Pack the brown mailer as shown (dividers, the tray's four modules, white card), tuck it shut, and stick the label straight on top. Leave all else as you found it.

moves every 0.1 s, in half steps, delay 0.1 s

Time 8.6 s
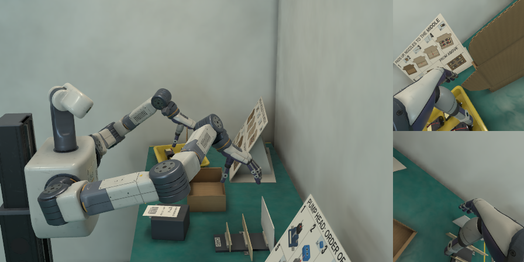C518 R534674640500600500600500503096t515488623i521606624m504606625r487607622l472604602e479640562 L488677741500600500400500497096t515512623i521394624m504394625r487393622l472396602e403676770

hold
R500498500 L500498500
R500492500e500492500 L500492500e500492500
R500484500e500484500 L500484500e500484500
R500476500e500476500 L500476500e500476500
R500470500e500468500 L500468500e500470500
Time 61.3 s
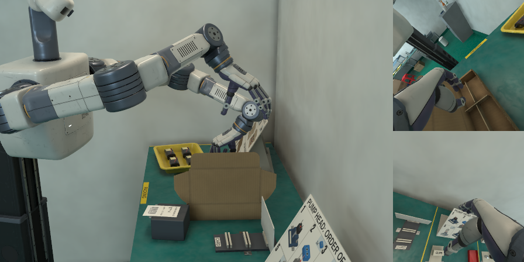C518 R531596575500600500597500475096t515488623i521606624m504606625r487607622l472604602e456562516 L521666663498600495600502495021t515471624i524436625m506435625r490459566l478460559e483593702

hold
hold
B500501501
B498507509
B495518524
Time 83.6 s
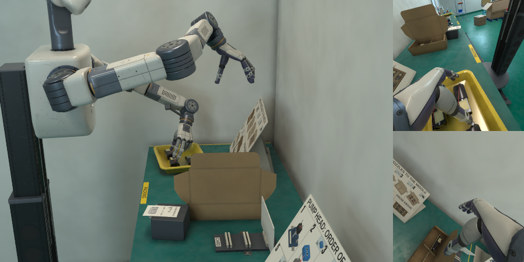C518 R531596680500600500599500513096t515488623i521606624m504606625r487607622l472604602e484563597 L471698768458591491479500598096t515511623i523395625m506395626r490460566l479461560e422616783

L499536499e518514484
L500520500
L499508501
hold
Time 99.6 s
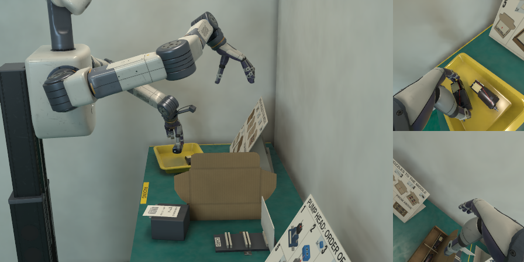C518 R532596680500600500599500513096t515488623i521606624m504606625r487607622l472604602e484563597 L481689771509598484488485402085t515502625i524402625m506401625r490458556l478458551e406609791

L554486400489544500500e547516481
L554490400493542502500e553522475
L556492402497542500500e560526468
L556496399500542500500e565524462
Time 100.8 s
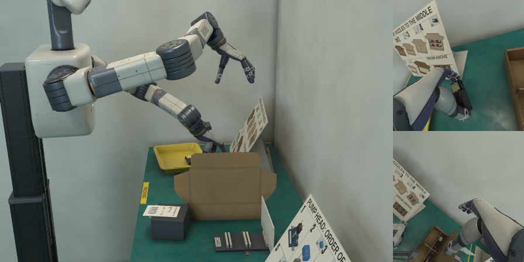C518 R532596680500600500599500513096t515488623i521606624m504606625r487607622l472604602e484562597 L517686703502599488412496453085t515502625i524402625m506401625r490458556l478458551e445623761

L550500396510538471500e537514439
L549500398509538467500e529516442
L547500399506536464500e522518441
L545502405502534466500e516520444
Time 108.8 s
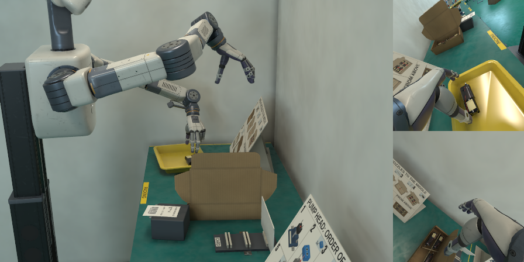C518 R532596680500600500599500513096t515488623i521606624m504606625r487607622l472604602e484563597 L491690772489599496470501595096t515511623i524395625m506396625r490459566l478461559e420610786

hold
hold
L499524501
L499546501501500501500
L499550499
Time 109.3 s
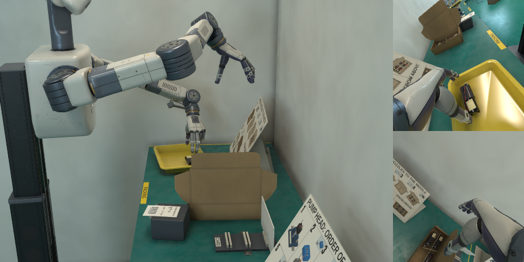C518 R531595680500600500599500513096t515488623i521606624m504606625r487607622l472604602e484563597 L490694773488599496470500595096t515511623i524395625m506396625r490459566l478461559e422613784

L500544500
L500540500
L500536500
L500522500
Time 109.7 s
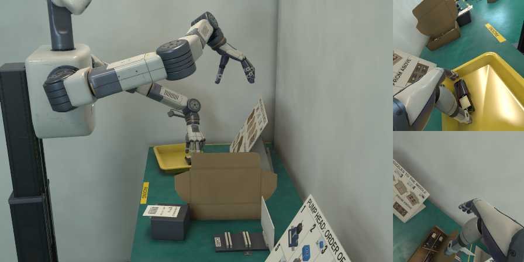C518 R532596680500600500599500513096t515488623i521606624m504606625r487607622l472604602e484563597 L490704773488599496470500595096t515511623i524395625m506396625r490459566l478461559e424618781

hold
hold
hold
Lt500485501i499514501m500512500
hold
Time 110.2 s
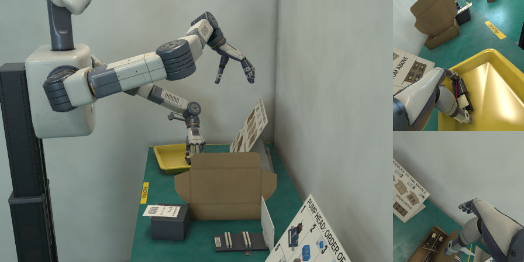C518 R531596680500600500599500513096t515488623i521606624m504606625r487607622l472604602e484563597 L490705772488599496470500595096t515510623i524395625m506396625r490459566l478461559e425618780

Lt500490501i500513500m500512500
Lt501496501i500499500m500499500
Lt501489502i500502501m500503500r500500498l501500498
Lt501481502i499505502m500506500r500500497
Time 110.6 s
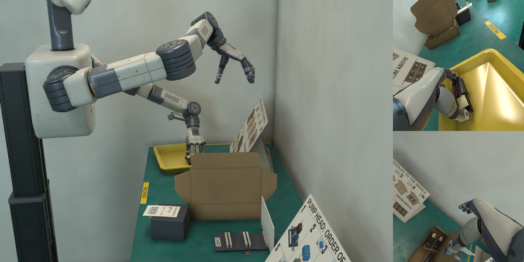C518 R531596680500600500599500513096t515488623i521606624m504606625r487607622l472604602e484563597 L490705772488599496470500595088t515505624i524402625m506402625r490459566l478461559e425618780

Lt500481502i499508502m500509500l501499497
Lt499482501i499511502m500511500r500500497
Lr500500497l501499498
Ll500500498
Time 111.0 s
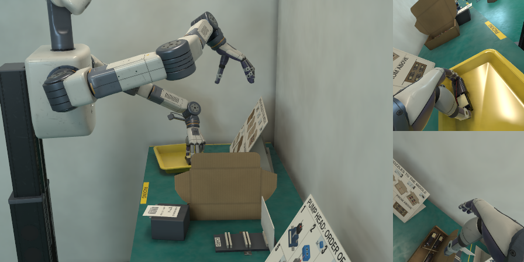C518 R531596680500600500599500513096t515488623i521606624m504606625r487607622l472604602e484563597 L490705772488599496470500595086t515502625i524402626m506402625r490459562l479460555e425618780

Lr500500497l500500498
hold
Lt501482501r500499497l500499498
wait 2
L500470500r500499498l500499498
L501442496e481460526
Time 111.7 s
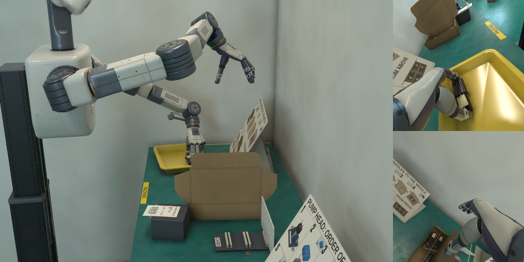C518 R531596680500600500599500513096t515488623i521606624m504606625r487607622l472604602e484563597 L490705772488599496470500596085t515502625i524402626m506402625r490459558l478459553e424617782

L505432469504488501500
L508438436506476503500
L511444412507470504500
L513448400509464505500
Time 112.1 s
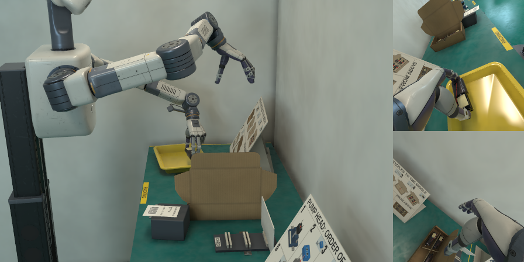C518 R531595680500600500599500513096t515488623i521606624m504606625r487607622l472604602e484562597 L491691763487599499459496591085t515503624i524402626m506402625r490458556l478458551e417608788

L514456393509462505500
L516462392507462504500e516474501
L516472389506462505500e532478492
L516480386507462507500
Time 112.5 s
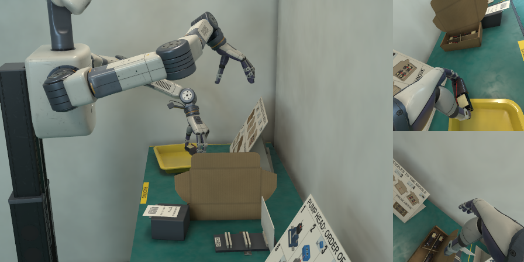C518 R531596680500600500599500513096t515488623i521606624m504606625r487607622l472604602e484562597 L495682740483599501436488576085t515503624i524402626m506402625r490458556l478458551e420602788

L514488385506460508500
L517494388506460508500
L517500385506462508500
L517504385506462508500
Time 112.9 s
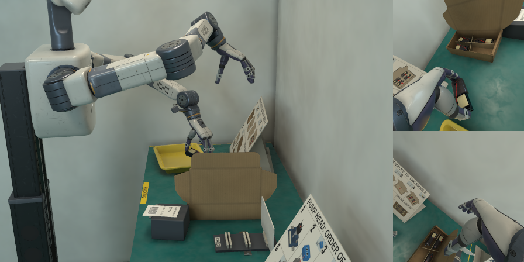C518 R531596680500600500599500513096t515488623i521606624m504606625r487607622l472604602e484562597 L498679715477597501418480554085t515503624i524402626m506402625r490458556l478458551e434604780

L516508386503460508500e574526432
L517512388503460508500e574524424
L516518389502462510500e569528414
L514522391502462510500e562532407
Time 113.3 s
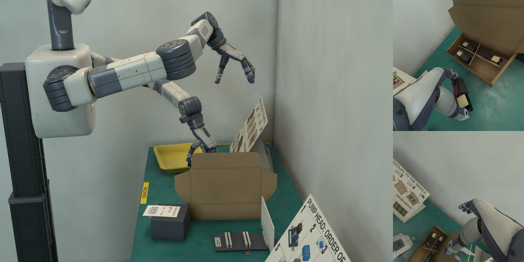C518 R531596680500600500599500513096t515488623i521606624m504606625r487607622l472604602e484562597 L502682689471596496408473527085t515503624i524402626m506402625r490458556l478458551e450609764

L513524395502464510500e553532405
L514522409502470507500
L508514439502480504500
L503506470500488503500
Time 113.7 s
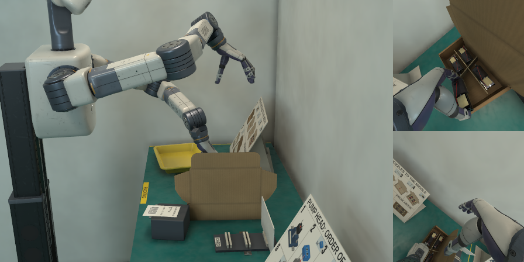C518 R532596680500600500599500513096t515488623i521606624m504606625r487607622l472604602e484562597 L504686668466593489406466504085t515503624i524402626m506402625r490458556l478458551e459615746

L503502491
hold
L499500501
hold
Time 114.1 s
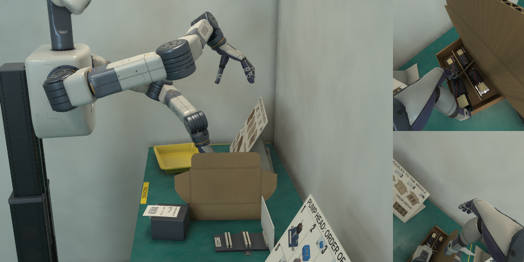C518 R531595680500600500599500513096t515488623i521606624m504606625r487607622l472604602e484562597 L505687666466593488406466500085t515503624i524402626m506402625r490458556l478458551e460616744

hold
hold
hold
L503512500497496503500
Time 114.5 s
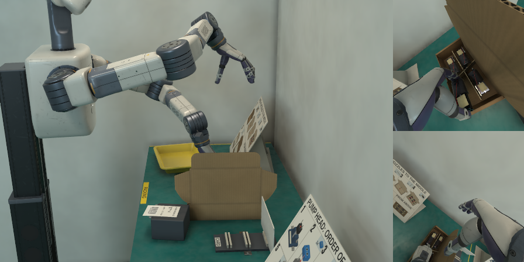C518 R532596680500600500599500513096t515488623i521606624m504606625r487607622l472604602e484562597 L505687666466593488406466501085t515503624i524402626m506402625r490458556l478458551e459616744

L507524498493494505500
L506532497494496503500
L503534500
L501534501500498497500
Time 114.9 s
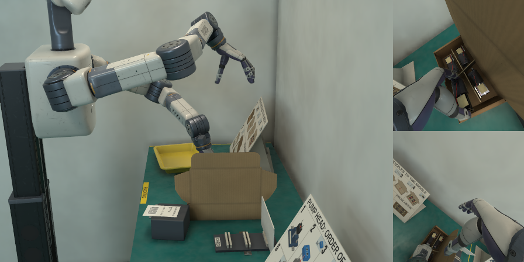C518 R532596680500600500599500513096t515488623i521606624m504606625r487607622l472604602e484562597 L506692665464592484407463499085t515503624i524402626m506402625r490458556l478458551e458620743

L500530500501498493500t499482501i500509501r499499499
L499526499501500484500
L497520500499500477500
L494520503499500475500e485514516
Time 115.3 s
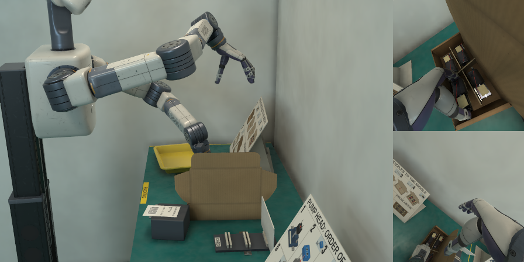C518 R531595680500600500599500513096t515488623i521606624m504606625r487607622l472604602e484562597 L506698665472595484404472498085t514503624i524403626m506403625r490457556l478458551e456624744

L493522502500500473500e485516513
L496524502499500477500t501481501
L497520500499500483500
L496522502501500484500
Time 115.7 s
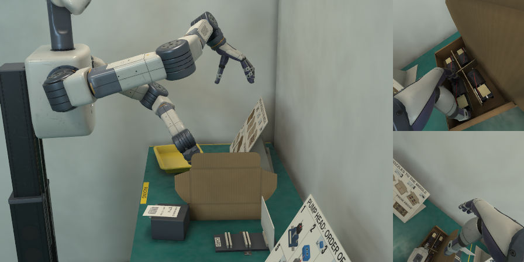C518 R531595680500600500599500513096t515488623i521606624m504606625r487607622l472604602e484563597 L506702665491598484400491498085t514503624i524403626m506403625r489457556l478458551e453627746

L497524500499500486500
L497520500
Lt502482501
hold
